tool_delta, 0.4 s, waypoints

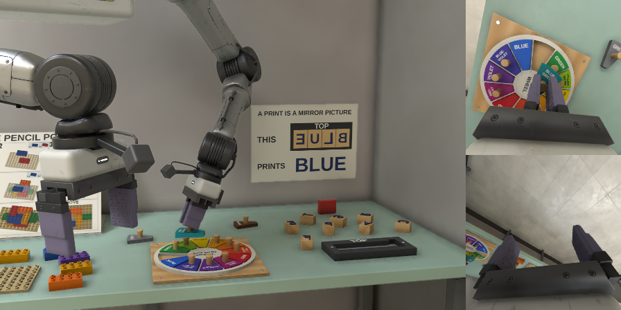R -169 180 586, 6 100 2, -50 5 -87, 94. L -100 324 1120, -36 92 -15, -39 0 92, 14. Base. Camera 413, 0 15 99, 100 1 0

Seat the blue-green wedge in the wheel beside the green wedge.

R500500500 L526493520513500471487 B500500499
